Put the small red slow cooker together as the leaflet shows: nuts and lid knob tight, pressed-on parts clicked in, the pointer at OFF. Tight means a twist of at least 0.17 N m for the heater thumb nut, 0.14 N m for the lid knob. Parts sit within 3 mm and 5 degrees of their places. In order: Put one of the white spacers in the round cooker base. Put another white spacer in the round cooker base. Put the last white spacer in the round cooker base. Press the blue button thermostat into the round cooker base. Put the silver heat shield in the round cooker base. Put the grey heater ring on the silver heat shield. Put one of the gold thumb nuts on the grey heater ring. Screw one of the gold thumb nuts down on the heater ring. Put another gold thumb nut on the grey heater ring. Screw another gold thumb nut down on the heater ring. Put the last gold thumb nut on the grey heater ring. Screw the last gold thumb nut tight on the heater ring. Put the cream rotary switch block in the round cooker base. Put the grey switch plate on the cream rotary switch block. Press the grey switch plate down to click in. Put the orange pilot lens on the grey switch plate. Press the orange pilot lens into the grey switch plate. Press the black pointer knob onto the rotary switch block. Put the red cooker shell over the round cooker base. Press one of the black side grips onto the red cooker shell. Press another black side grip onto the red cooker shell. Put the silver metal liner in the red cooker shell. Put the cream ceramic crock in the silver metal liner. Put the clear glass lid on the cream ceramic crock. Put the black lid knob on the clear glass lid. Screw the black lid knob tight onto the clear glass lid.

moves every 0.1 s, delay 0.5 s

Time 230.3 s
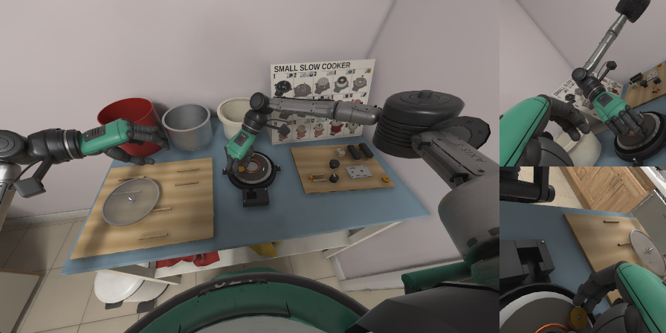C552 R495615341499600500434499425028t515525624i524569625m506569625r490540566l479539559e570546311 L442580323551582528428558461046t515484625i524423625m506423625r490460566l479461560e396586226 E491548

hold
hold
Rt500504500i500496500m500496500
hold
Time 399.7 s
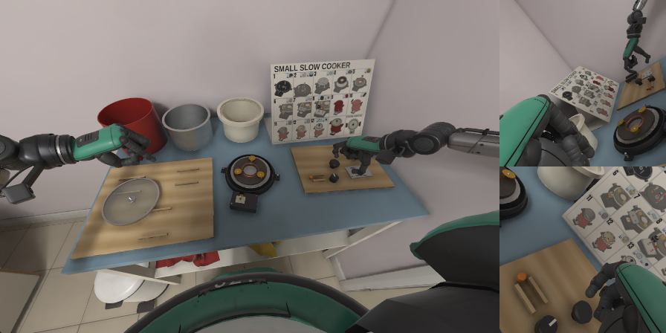C552 R587606340499600501460498592037t515511614i515583615m506544574r490540566l478539560e628522249 L438582320550582526427557462000t521456580i518452624m506457574r490460566l478461560e391580222 E491548

R512500504
R504500501
hold
hold
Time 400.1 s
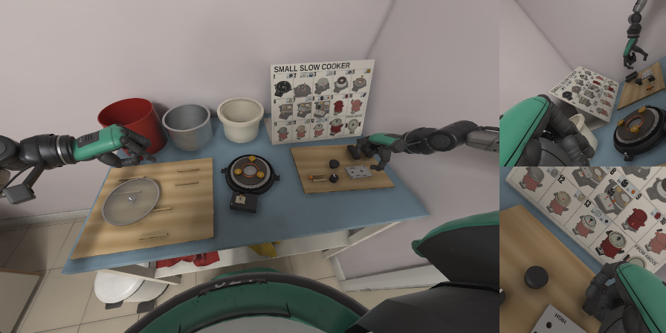C552 R605607346499600501482499598037t515511614i515583615m506544574r490540566l478539560e627522249 L438582320550582526427557462000t521456580i518452624m506457574r490460566l478461560e391581222 E491548

R496509498t500501497i500498497
R493519497500501500500t500503500i500496500m500500499r500500499
R493527497t500501498i500499498m499500500r500500499
R494529497501500500500r499500500
R496526498r500500501
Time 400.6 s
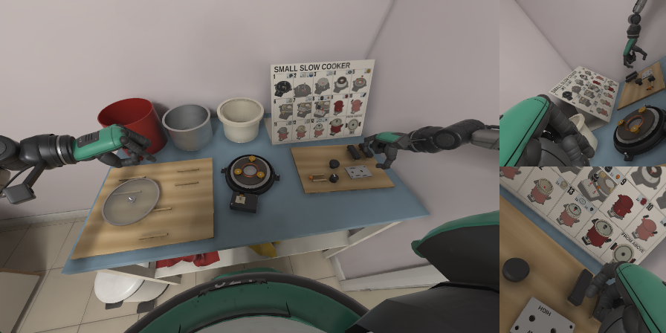C552 R609607347500600501486499599037t515511614i515583615m506544574r490540566l478539560e628522249 L438582320550582526427557462000t521456580i518452624m506457574r490460566l478461560e391581222 E491548

R499518499
R500509499m501500500
R500502500
hold
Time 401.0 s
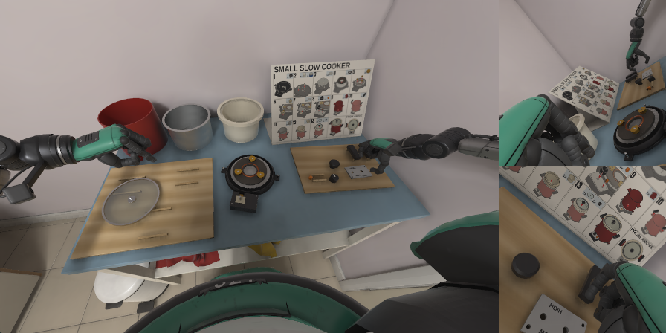C552 R606616346500600501487499599034t515513612i515581613m506544574r490540566l478539560e628526252 L438582320550582526427557462000t521456580i518452624m506457574r490460566l478461560e391581222 E491548

hold
R500500500
R500502500
R500504500
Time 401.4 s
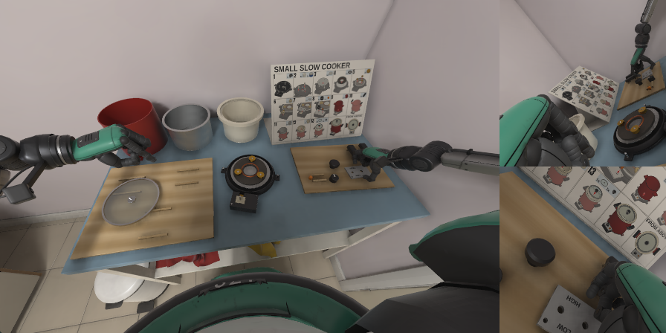C552 R606623345500600502486498599035t515513611i515581612m506544574r490540567l478539560e628529253 L438582320550582526427557462000t521456580i518452624m506457574r490460566l478461560e391581222 E491548

R500505500
R500505500
R500505500
R500500500
hold
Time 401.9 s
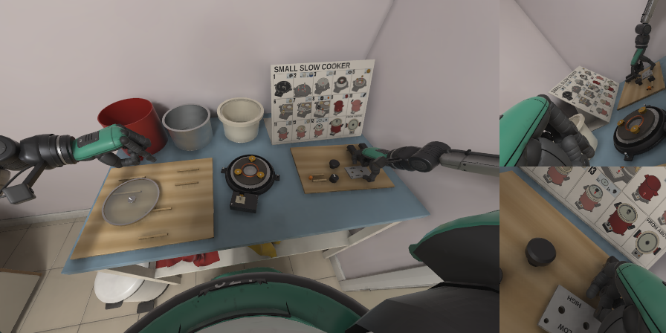C552 R606624345500600502486498599035t515513611i515581612m507544574r490540567l478539560e628529253 L438582320550582526427557462000t521456580i518452624m506457574r490460566l478461560e391581222 E491548

hold
hold
hold
hold
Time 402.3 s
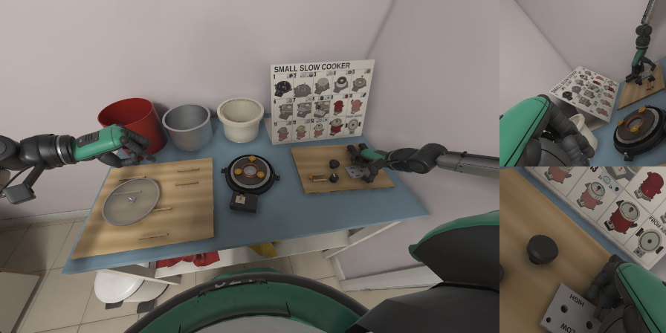C552 R606625346500600502486498599035t515512611i515581612m507544574r490540567l478539560e628530254 L438582321550582526427557462000t521456580i518452624m506457574r490460566l478461560e391581223 E491548

Ri500499499
R500500499t501505496i501495496
R500501499
Ri501496497
Rt500504499i500497499
R500500500t500502499i500499500r500500499
R500501500t500505499i500496500m500500497r500500497l501500498
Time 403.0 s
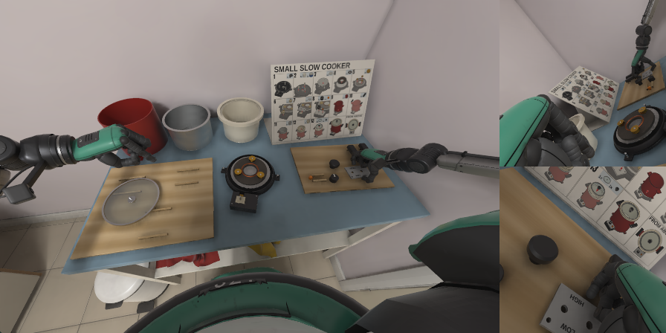C552 R605625345500600502486498599033t515514610i516579610m507544574r490540567l478539560e628530254 L438582320550582526427557462000t521456580i518452624m506457574r490460566l478461560e391581222 E491548

Ri500496499
R500502500t500505498i501495498m500500497r500500497l501500497
Rm500500497r500500497
Rt500505499m500500497r500500497l500500498
Rm500500497r500500497l500500498
hold
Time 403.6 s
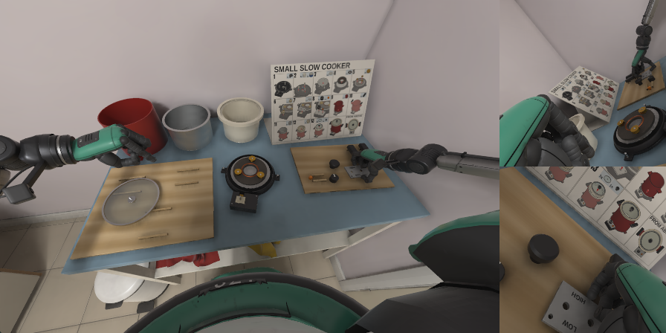C552 R606625345500600502486498599029t516517607i516578608m507544572r490540564l479539558e628530254 L438582320550582526427557462000t521456580i518452624m506457574r490460566l478461560e391581222 E491548

Rm500500497r500500497l500501498
R500502500
Rm500500497r500501498l500501498
hold
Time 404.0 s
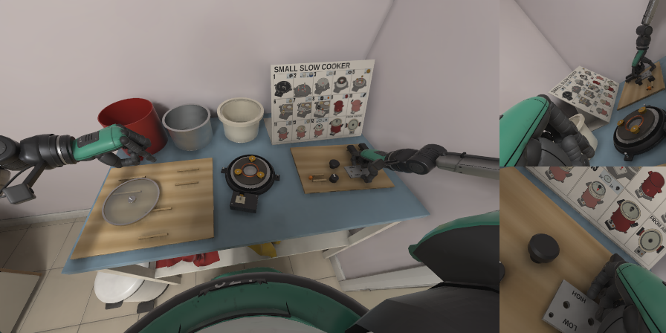C552 R606625346500600502486498599029t517518607i516579608m507544568r490540560l479539555e628530254 L438582320550582526427557462000t521456580i518452624m506457574r490460566l478461560e391581222 E491548

Rm500501498r500501499l500501498
hold
Rm500501499r499501499l500501499
R500499500
R500494500
R500484500r500502499
R500472500
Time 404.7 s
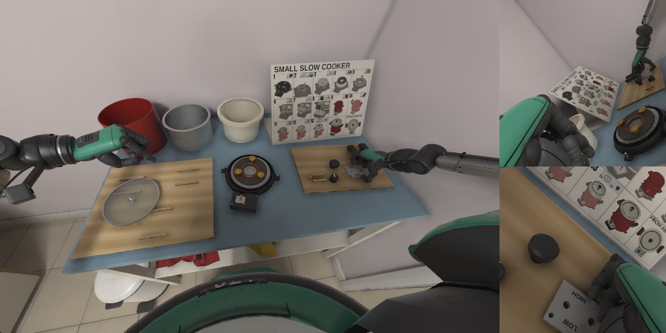C552 R606625346500600502487498599029t517518607i516579607m507545563r491541557l478541551e628530254 L438582320550582526427557462000t521456580i518452624m506457574r490460566l478461560e391581222 E491548

R492471498500494500500
R480478494500485500500
R469488490500476500500
R462495489500471500500
R458499487499468500500
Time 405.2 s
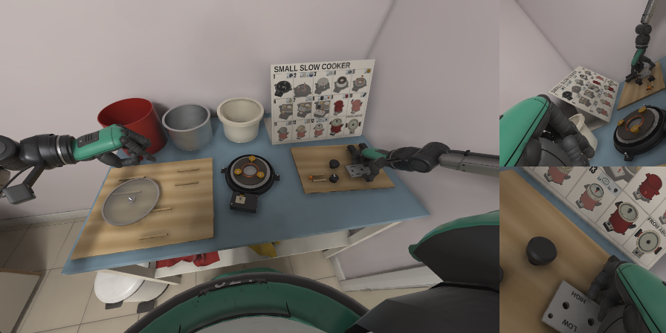C552 R605621345500600502487498599029t516517607i516578607m507545563r490543556l478542551e628526252 L438582320550582526427557461000t521456580i518452624m506457574r490460566l478461560e391581222 E491548

R456499487499467500500
R456499487500466501500
R456500487500466501500
R456500487500467501500
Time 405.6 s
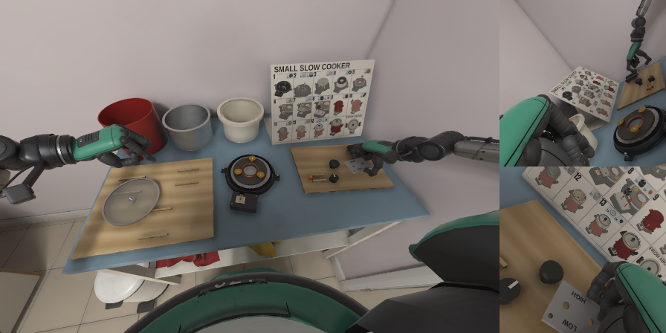C552 R596613342501600502462498592029t516517607i516578607m507545563r490543556l478542551e628524251 L438582320550582526427557462000t521456580i518452624m506457574r490460566l478461560e391581222 E491548

R457500487500467500500
R457499487499467500500
R457499487499467500500
R457500487500467500500
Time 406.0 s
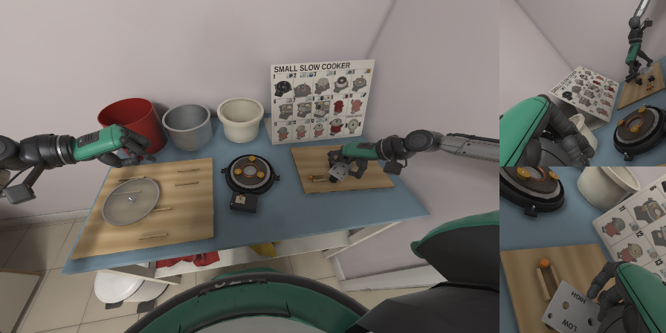C552 R577613337500600502423499563029t516517607i516578607m507545563r490543556l478542551e627530255 L438582320550582526427557462000t521456580i518452624m506457574r490460566l478461560e391581222 E491548

R457500487500467500500
R457500487499467500500e478528533
R457499487499467500500
R457500488500468500500
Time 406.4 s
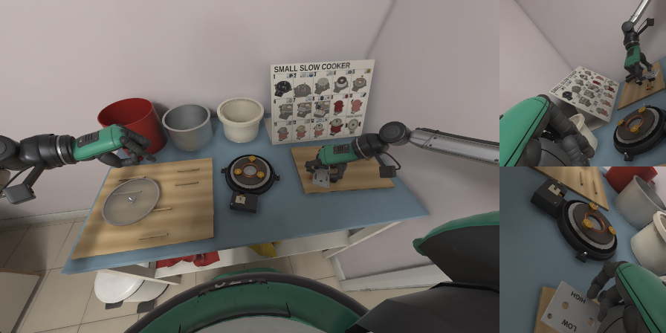C552 R558613331500600501402500518029t516517607i516578607m507545563r490543556l478542551e624542264 L438582320550582526427557462000t521456580i518452624m506457574r490460566l478461560e391581222 E491548

R457500487500468500500
R457500487500467500500
R457499487500467500500
R458499487499468500500
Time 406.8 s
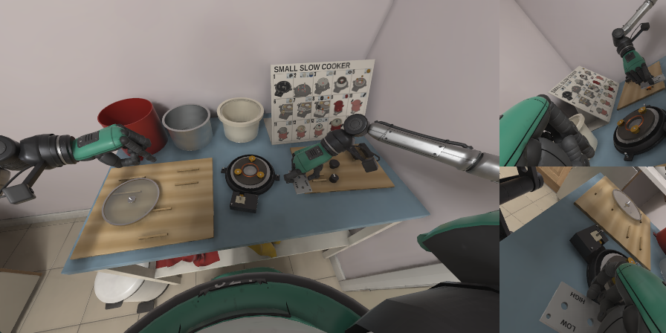C552 R539613325500600501405500469029t516517607i516578607m507545563r490543556l478542551e615554278 L438582320550582526427557461000t521456580i518452624m506457574r490460566l478461560e391580222 E491548

R459500487499470499500
R464500489500474500500
R471500491500478500500e463500516
R479500493500483500500
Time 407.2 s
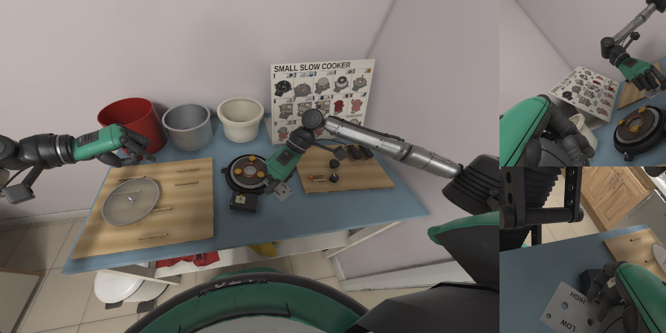C552 R521613320500600501431500427029t516517607i516578607m507545563r490543556l478542551e598563292 L438582320550582526427557462000t521456580i518452624m506457574r490460566l478461560e391580222 E491548

R486499495500489500500
R492499497500494500500
hold
hold
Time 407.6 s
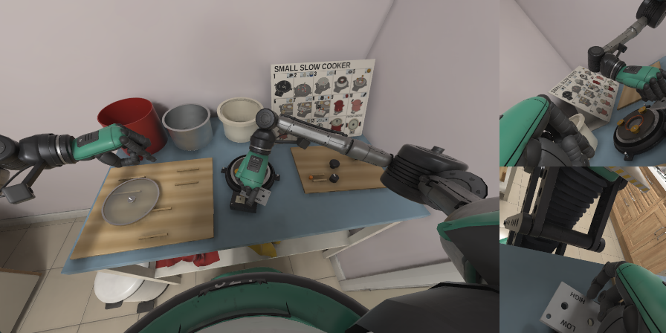C552 R504613315500600500468500405029t516517607i516578607m507545563r490543556l478542551e579566301 L438582320550582526427557461000t521456580i518452624m506457574r490460566l478461560e391580222 E491548

R500500500t499505499
R498501500500500497500
R496502500500500494500
R496501500500500493500
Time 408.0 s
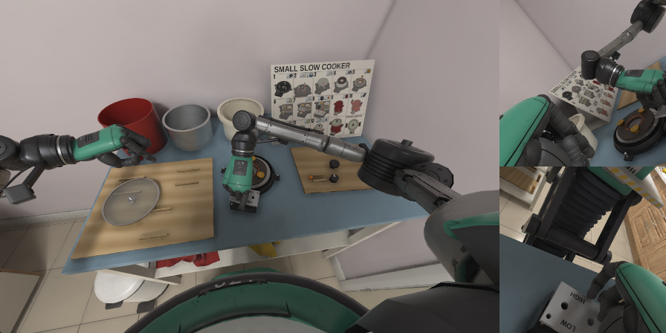C552 R499614313501600500483500402029t516517607i516578607m507545563r490543556l478542551e573566303 L438582320550582526427557462000t521456580i518452624m506457574r490460566l478461560e391581222 E491548

R497501500500500494500
R499501500500499496500
hold
R500500500501500500500
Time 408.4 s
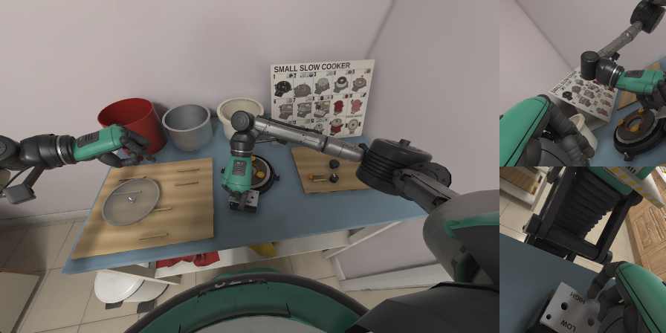C552 R498614313504600499483500402029t516517607i516578607m507545563r490543556l478542551e570566304 L438582320550582526427557462000t521456580i518452624m506457574r490460566l478461560e391581222 E491548

hold
hold
hold
R501501500499501499500
